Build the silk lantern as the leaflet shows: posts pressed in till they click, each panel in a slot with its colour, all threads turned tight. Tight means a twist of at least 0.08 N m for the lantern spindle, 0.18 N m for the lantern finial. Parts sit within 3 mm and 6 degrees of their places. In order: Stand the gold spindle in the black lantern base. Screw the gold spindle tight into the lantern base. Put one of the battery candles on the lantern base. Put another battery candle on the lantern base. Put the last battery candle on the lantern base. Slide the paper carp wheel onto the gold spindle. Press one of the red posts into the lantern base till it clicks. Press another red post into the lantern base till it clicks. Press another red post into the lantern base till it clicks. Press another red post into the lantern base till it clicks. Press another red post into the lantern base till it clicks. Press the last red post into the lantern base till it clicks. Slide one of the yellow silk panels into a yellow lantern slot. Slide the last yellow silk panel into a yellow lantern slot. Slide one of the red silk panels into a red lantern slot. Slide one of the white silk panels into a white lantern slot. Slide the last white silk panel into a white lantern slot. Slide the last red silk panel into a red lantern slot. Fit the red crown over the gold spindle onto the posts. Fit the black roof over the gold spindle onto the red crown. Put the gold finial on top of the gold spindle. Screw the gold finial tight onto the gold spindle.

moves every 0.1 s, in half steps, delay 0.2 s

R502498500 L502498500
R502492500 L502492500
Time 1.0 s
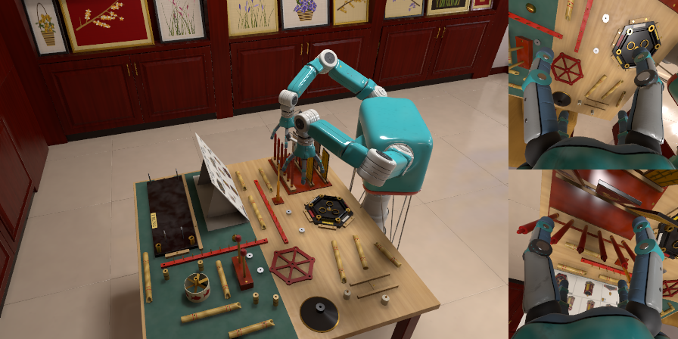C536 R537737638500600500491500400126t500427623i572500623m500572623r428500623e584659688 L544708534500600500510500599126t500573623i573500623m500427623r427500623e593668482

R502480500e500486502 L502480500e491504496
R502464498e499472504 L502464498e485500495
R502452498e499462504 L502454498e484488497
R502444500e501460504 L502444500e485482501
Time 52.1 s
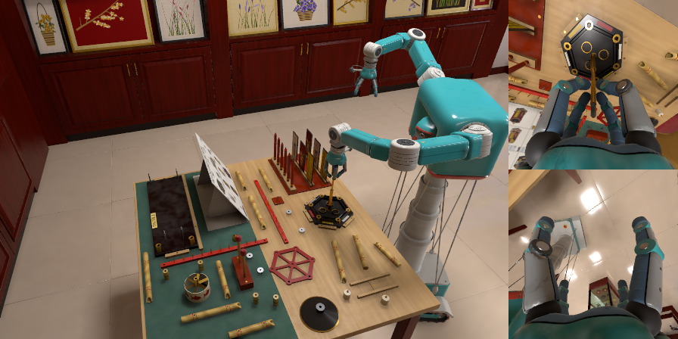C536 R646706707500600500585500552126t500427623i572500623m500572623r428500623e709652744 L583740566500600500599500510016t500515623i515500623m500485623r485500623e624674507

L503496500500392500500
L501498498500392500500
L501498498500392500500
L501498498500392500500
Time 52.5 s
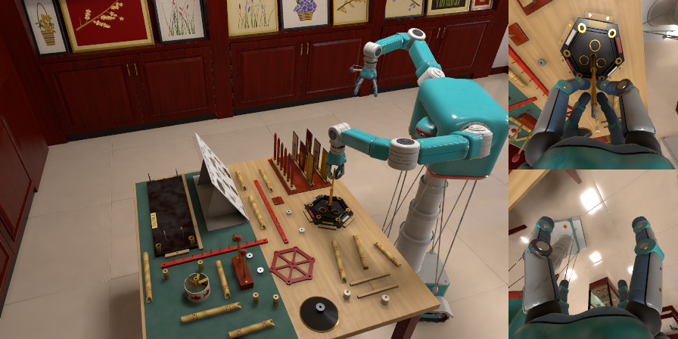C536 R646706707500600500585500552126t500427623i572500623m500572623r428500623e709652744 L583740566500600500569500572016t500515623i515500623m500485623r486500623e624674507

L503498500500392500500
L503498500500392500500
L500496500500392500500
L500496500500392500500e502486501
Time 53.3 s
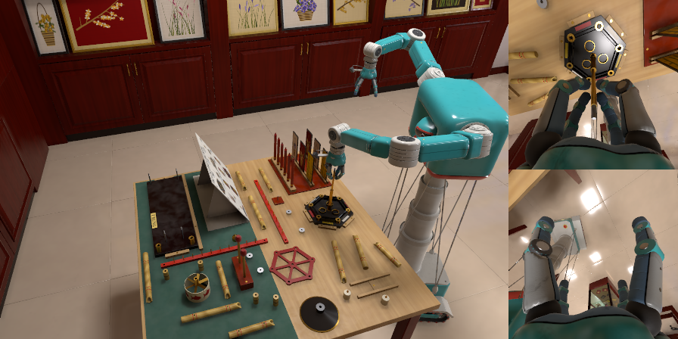C536 R646706707500600500585500552126t500427623i572500623m500572623r428500623e709652744 L583740566501600501425500566014t500514623i514500623m500486623r486500623e624671508

L502498501500476500500t500495500i495500500m500505500r502500500
Lt500500499i495500500m500501500r500500499
Lt500497498i495500497m500506497r506500497
Lt500485491i480500486m500522485r523500486
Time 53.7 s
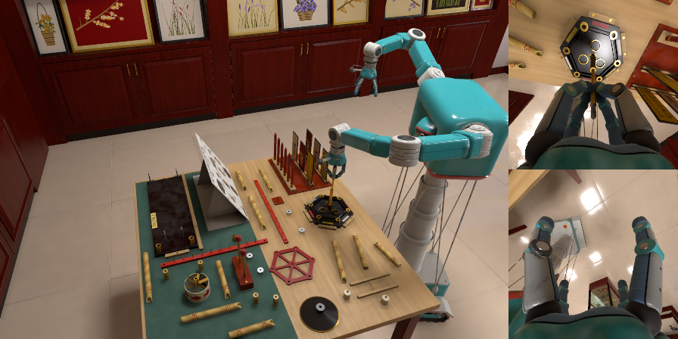C536 R646706707500600500585500552126t500427623i572500623m500572623r428500623e709652744 L583740566500600501403500524005t500508624i509500624m500490624r490500624e624670508

Lt500478485i471500475m500531475r532500476
Li472500477
hold
L502494501500532500500
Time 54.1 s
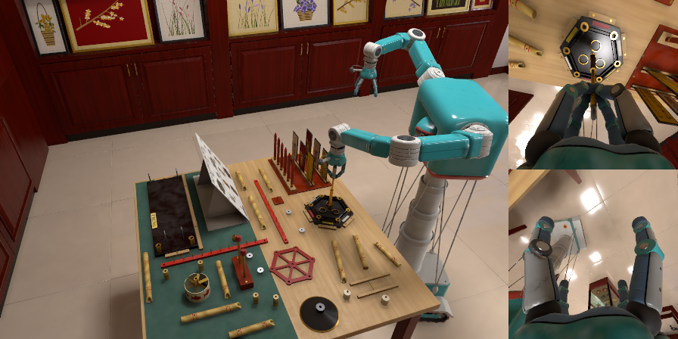C536 R646706707500600500585500552126t500427623i572500623m500572623r428500623e709652744 L583741566501600501403500524001t500506622i506500622m500492623r492500623e624671508

L502496501499578502500
L503496500500602503500
L503496500500608500500
L503496500500610500500m500531475r531500475
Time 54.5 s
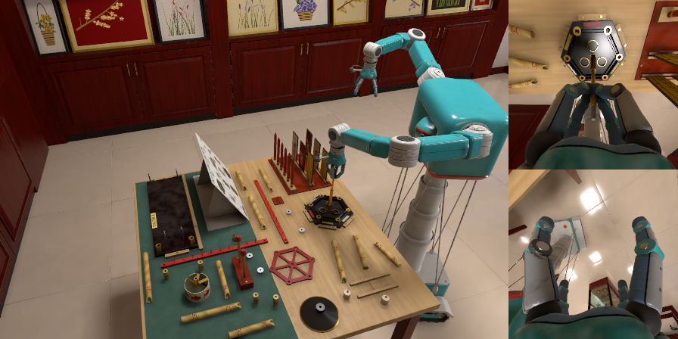C536 R646706707500600500585500552126t500427623i572500623m500572623r428500623e709652744 L583741566500600501424499565001t500506622i506500622m500492623r492500623e624672507

L503496500500612500500t500478484i470500475m499533472r533500472
L503496500500610500500
L503496500499610502500t500477482i468500471m499535468r535500468
L502496497500610503500t500475480i466500468m499537465r537500465
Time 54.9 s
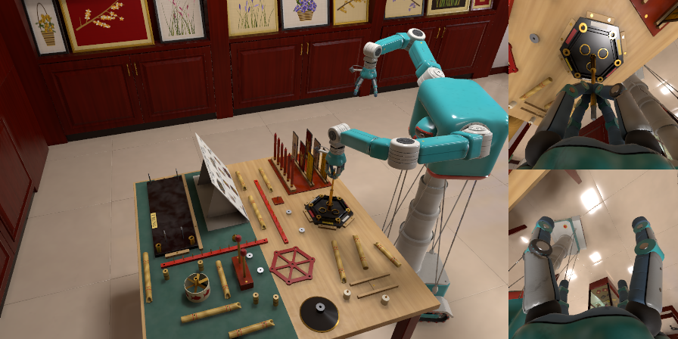C536 R646706707500600500585500552126t500427623i572500623m500572623r428500623e709652744 L583741567501600501486499599001t500506622i506500622m500492623r492500623e624673507

L502496497500610500500e500496500
L502496497500610500500t500474478i466500466m499537462r538500462
L502496497500610500500m499537462
L501496498500610500500
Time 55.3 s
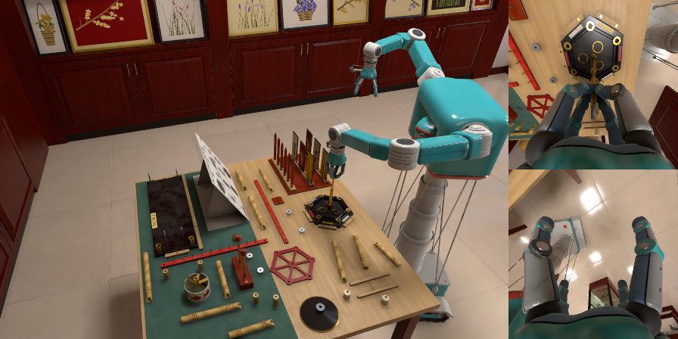C536 R646706707500600500585500552126t500427623i572500623m500572623r428500623e709652744 L583741567500600500563499577000t500506622i506500622m500492623r492500623e624674507

L500496497499610502500m499537463r537500464
L500496497499610502500
L498496496500612500500
L498496499500612500500
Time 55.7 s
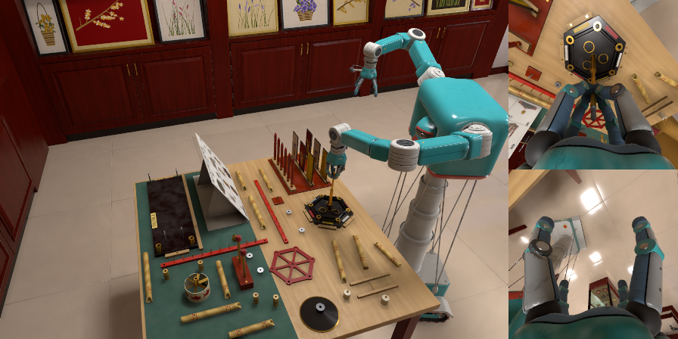C536 R646706707500600500585500552126t500427623i572500623m500572623r428500623e709652744 L583741567500600500600500497000t500506622i506500622m500492623r492500623e624675507

L497496498502610501500
L497496498502578501500t499476480i467499468m499538463r538500463
L496496499500534500500t499477481i468499469m499539462
L496496502500508500500t499477481i467499468m499539461r538499463
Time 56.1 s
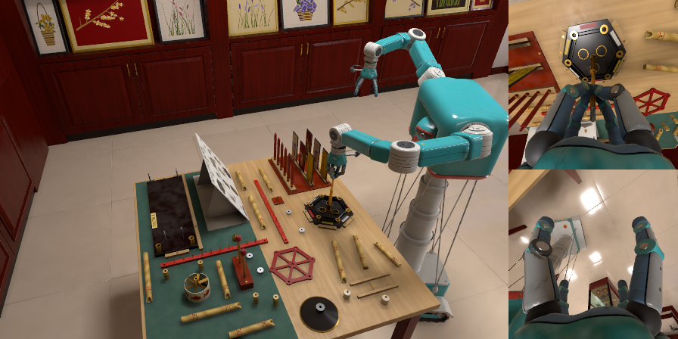C536 R646706707500600500585500552126t500427623i572500623m500572623r428500623e709652744 L583741566500600501572501431000t500504621i505500621m500491623r492500623e624676506

Lt499477481i467499468m499539461r538499463
Lt499478483i469499472m499537465r535499468
Lt500489493i484499489m499520487r519499488
L497496500500496500500t500501500i499500500m500500501r500500501
L497496500500494500500t500502500i501500500m500498500r498500500
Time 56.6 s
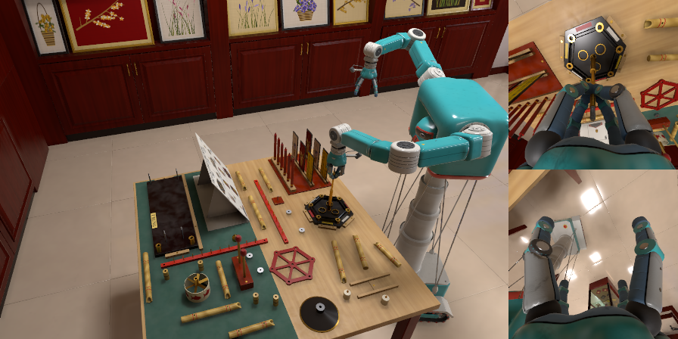C536 R646706707500600500585500552126t500427623i572500623m500572623r428500623e709652744 L583741566500600501569500428001t500505622i506500622m500491623r492500623e624676506

L497498500499494502500t500502499i502500499m500497499r497500499
L500502503494482515500t500503499i503500499m500497499r497500499
L503508502487466532500t500510500i510500500m500491500r491500500
L506510502483456544500t500512501i512500500m500492500
